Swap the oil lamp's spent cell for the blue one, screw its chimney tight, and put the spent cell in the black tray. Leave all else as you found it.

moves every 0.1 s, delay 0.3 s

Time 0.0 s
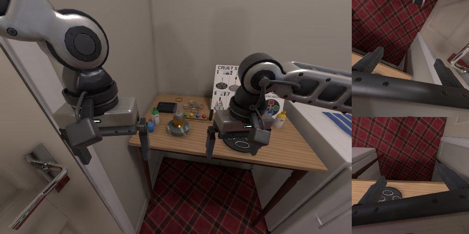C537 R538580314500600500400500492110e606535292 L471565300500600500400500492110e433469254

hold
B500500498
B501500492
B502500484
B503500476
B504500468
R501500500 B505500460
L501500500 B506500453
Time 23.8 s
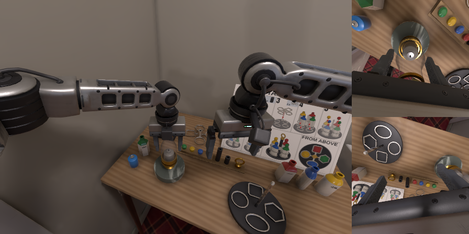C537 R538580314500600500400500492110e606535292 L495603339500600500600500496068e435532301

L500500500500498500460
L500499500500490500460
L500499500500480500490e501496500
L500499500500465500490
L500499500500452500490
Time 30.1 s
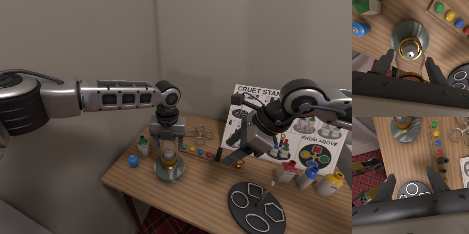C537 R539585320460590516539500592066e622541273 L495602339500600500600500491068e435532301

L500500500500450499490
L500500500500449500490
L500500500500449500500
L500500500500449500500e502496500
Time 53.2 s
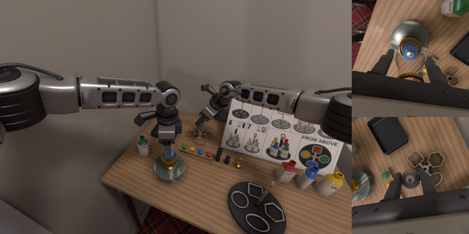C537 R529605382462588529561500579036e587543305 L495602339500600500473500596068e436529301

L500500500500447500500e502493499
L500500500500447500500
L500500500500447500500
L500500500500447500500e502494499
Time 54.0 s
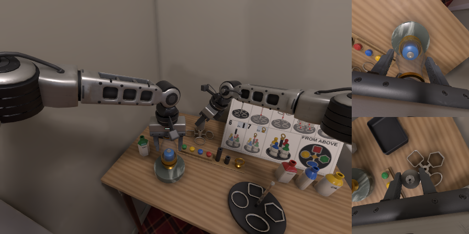C537 R529605381462588529561500579036e587543305 L495602339500600500405500470068e438524301

L500500500500464500500
L500500500500481500460e503495499
L500500500500501500460
L500499500500518500460
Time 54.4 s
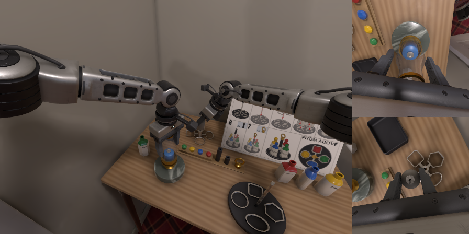C537 R529605381462588529561500579036e587543305 L495602339500600500438500421068e439522300

L500500500500535500490
L500500500500547500490e497505501
L500500500500552500490
L500500500500554500500
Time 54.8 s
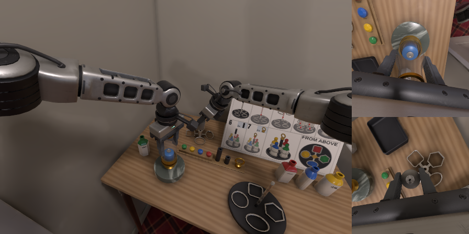C537 R529605381462588529561500579036e587543305 L495602339500600500416500445057e439523300

L500500500500554500500e498506501
L500500500500553500500
L500500500500553500500
L500500500500554500500e497505500
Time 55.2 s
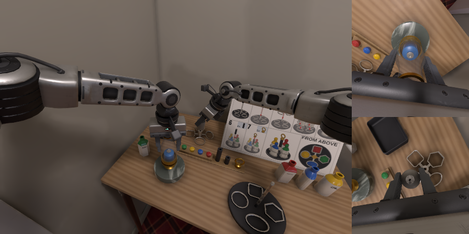C537 R529605381462588529561500579036e587543305 L495603339500600500401500512057e438526301

L500500500500554500500
L500500500500553500500
L500500500500553500500e498504500
L500500500500554500500
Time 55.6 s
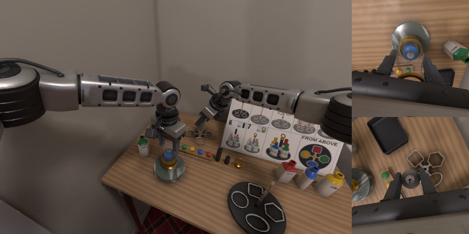C537 R529605381462588529561500579036e587543305 L495602339500600500448500586057e437528301

L500500500500554500500e499502500
L500500500500553500500
L500500501500553500500
L500500501500554500500e499504500
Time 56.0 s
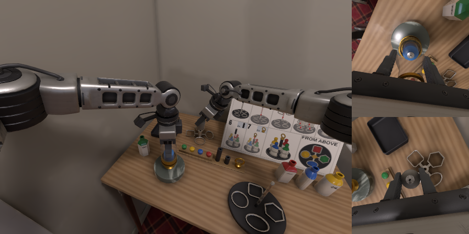C537 R529605381462588529561500579036e587543305 L495603339500600500526500596057e436530301

L500500501500554500500
L500500501500553500500
L500500500500553500500e499502500
L500500501500554500500
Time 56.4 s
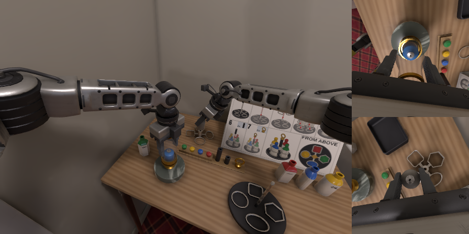C537 R529605382462588529561500579036e587543305 L495603339500600500583500556057e435532301

L500500501500554500500
L500500501500551500500e500502500
L500500501500537500500
L500500501500521500500
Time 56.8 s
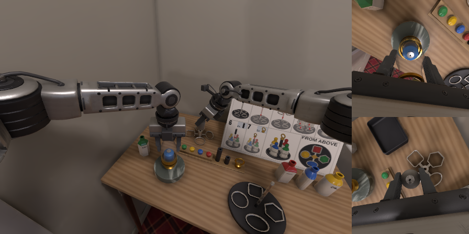C537 R529605382462588529561500579036e587543305 L495603339500600500598500479057e435534302

L500500501500509500500
hold
hold
L500500501500492500511
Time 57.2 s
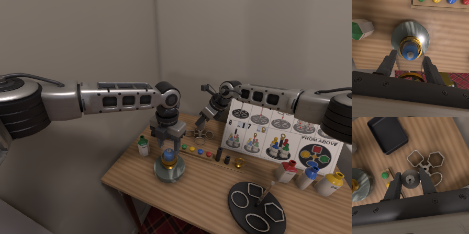C537 R529605382462588529561500579036e587543305 L495603339500600500583500444057e435534302

L500500501500482500500
L500500501500466500500e501497500
L500500499500453500500
L500499499500447500500e501495500
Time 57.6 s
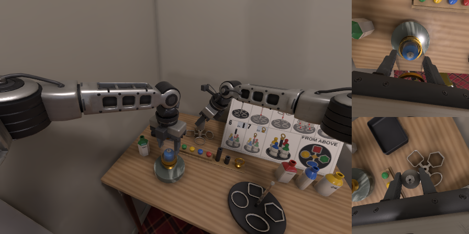C537 R529605381462588529561500579036e587543305 L495603339500600500589500455068e435534301

L500500500500446500500
L500500500500446500500
L500500500500446500500e502495500
L500500500500446500500
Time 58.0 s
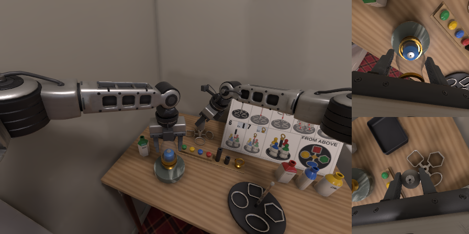C537 R529605381462588529561500579036e587543305 L495603339500600500593500538068e435533301

L501500500500446500500
L500500500500447500500e502496500
L500500500500447500500
L500500500500446500500e503494500
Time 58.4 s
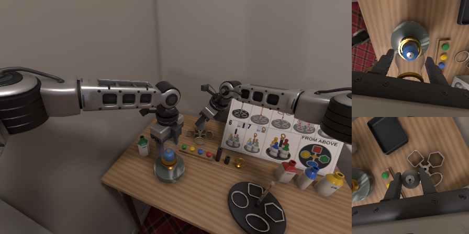C537 R529605381462588529561500579036e587543305 L495603339500600500536500593068e436531301

L500500500500446500500
L500499500500446500500
L500500499500446500500e501494499
L500500500500446500500
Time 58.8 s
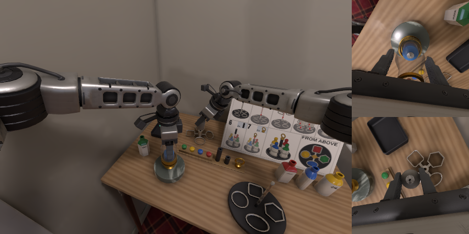C537 R529605381462588529561500579036e587543305 L495603339500600500467500594068e437529301

L500500500500446500500
L500501500500446500500e502494499
L500500500500447500500
L500499500500446500500e503492499
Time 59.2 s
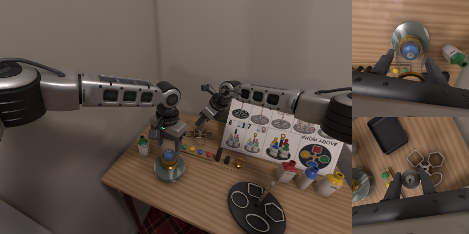C537 R529605382462588529561500579036e587543305 L495603339500600500409500540068e437527301

L500500500500446500500
L500500500500446500500
L500500500500449500500e504493499
L500500500500463500500
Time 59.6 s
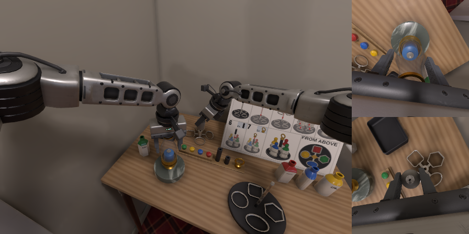C537 R529605381462588529561500579036e587543305 L495603339500600500412499452068e439525301

L500500500500481500460
L500500500500501500460
L500500500500518500460
R500500500 L500500500500535499490
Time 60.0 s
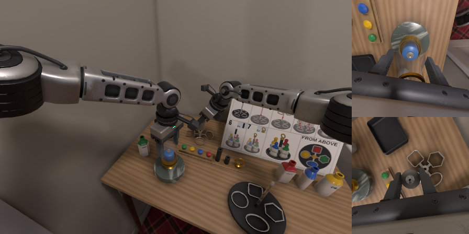C537 R529605381462588529561500579036e587543305 L495603339500600499442499419057e440522300

L500500500500547499490e497505501
L500500500500553500490
L500500501501554499500
L500500500500553499500e496504500
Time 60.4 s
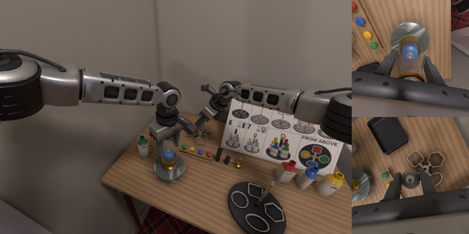C537 R529605381462588529561500579036e587543305 L495603339500600499411499454057e439524301

L500500500500553499500
L500500500500554499500
L500500500500554499500e497507501
L500500500500553499500
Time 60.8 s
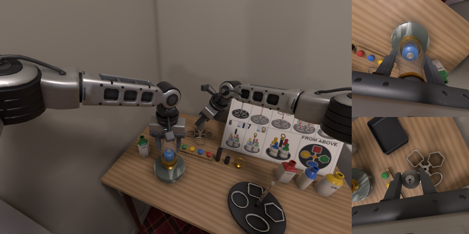C537 R529605381462588529561500579036e587543305 L495603339499600500409499541057e438527301

L500500500500553499500e498505501
L500500500499554499500
L500500500499554499500e498503500
L500500500499553500500
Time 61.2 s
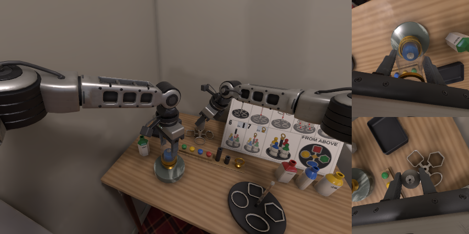C537 R529605381462588529561500579036e587543305 L495603339499600500467499594057e437529301

L500500500499553500500
L500500500499554500500e499504500
L500500500499554500500
L500500500499553500500
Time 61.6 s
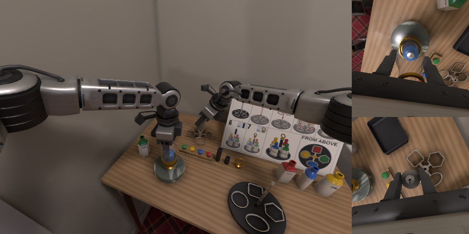C537 R529605381462588529561500579036e587543305 L495603339500600501536499593057e436531301

L500500500499553500500e500503500
L500500500500554500500
L500500500500554500500
L500500501500553500500e500502500
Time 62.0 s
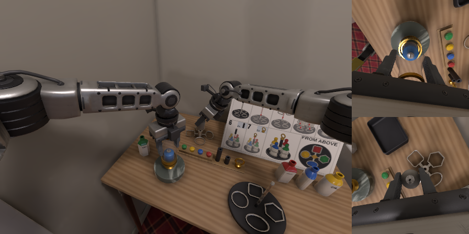C537 R529605381462588529561500579036e587543305 L495603339500600500596500529057e435533301

L500500501500551500500
L500500501500537500500
L500500500500521500500
L500500500500509500500
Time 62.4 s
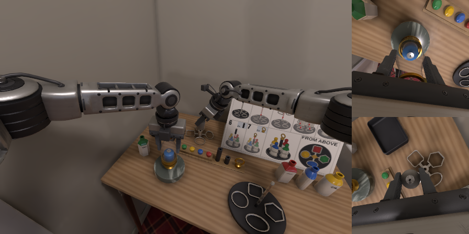C537 R529605382462588529561500579036e587543305 L495604339500600500592500461057e435534302

L500500501500503500500
hold
hold
L500500500500492500511
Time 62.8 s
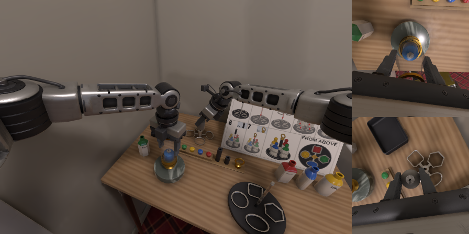C537 R529605381462588529561500579036e587543305 L495604339500600500583500444057e435535302

L500500500500482500500
L500500500500467500500e501495500
L500500500500453500500
L500500500500447501500
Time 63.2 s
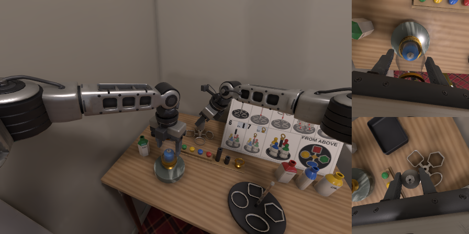C537 R529605381462588529561500579036e587543305 L495603339500600500589500455068e435535301

L500500500500446500500e501497500
L500500500500446500500
L500500500500446500500e502495500
L500500500500446500500
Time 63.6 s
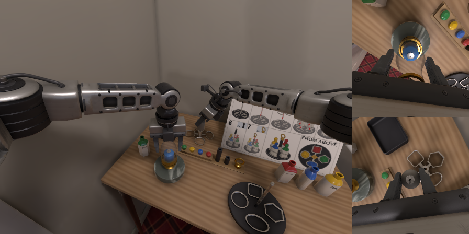C537 R529605381462588529561500579036e587543305 L495603339500600500596500528068e435533301

L500500500500446500500
L500500500500446500500e502495500
L500500500500446500500
L500500500500446500500
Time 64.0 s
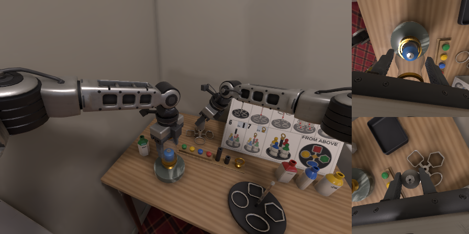C537 R529604381462588529561500579036e587543305 L495603339500600500536500593068e436532301

L500500499499446500500e502496500
L500500500499446500500
L500499500500447500500e503493500
L500500499500447500500
